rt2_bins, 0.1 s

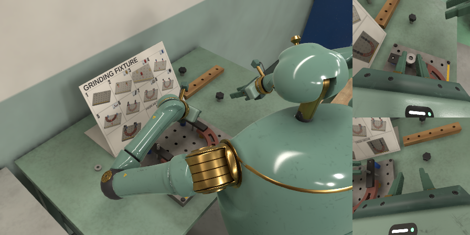R 501 -89 156, 64 36 -68, 49 -87 1, 40. L 474 105 131, 45 -62 -64, -81 -59 0, 23. Base. Camera -334 490 960, 67 -26 -70, -33 -94 3

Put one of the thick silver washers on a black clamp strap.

0 128 128 128 128 128 128 161 128 128 125 128 128 128 224 128 128 128
